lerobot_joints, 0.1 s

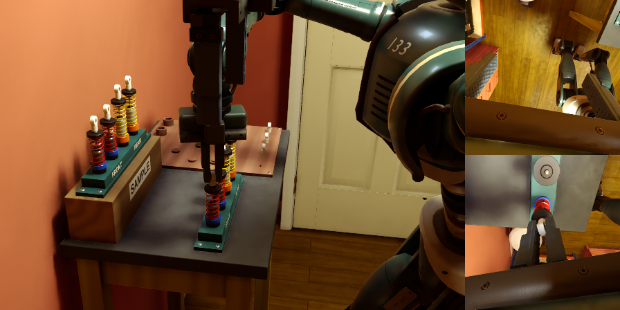R joints 106 6 -106 94 -75 76 -26, 402 44 122, 0 -1 -100, -94 -33 0, 9. L joints 1 121 31 104 130 -108 29, 316 366 388, 0 0 -100, 0 -100 0, 110. Torso joints 405. Base. Camera 218 835 547, 17 -89 -43, -98 -19 1
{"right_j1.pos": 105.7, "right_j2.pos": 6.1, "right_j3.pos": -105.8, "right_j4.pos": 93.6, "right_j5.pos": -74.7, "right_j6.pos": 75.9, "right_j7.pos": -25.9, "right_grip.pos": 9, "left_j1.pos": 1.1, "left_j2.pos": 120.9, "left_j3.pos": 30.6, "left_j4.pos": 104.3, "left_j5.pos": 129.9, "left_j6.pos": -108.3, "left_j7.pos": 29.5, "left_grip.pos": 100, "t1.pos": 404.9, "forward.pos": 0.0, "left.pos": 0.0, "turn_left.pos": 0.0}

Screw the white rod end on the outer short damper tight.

{"right_j1.pos": 107.6, "right_j2.pos": 5.6, "right_j3.pos": -107.7, "right_j4.pos": 93.8, "right_j5.pos": -73.4, "right_j6.pos": 74.1, "right_j7.pos": -5.8, "right_grip.pos": 0, "left_j1.pos": 1.1, "left_j2.pos": 120.9, "left_j3.pos": 30.7, "left_j4.pos": 104.4, "left_j5.pos": 129.9, "left_j6.pos": -108.2, "left_j7.pos": 29.5, "left_grip.pos": 100, "t1.pos": 405.2, "forward.pos": -0.1, "left.pos": 0.0, "turn_left.pos": 0.0}
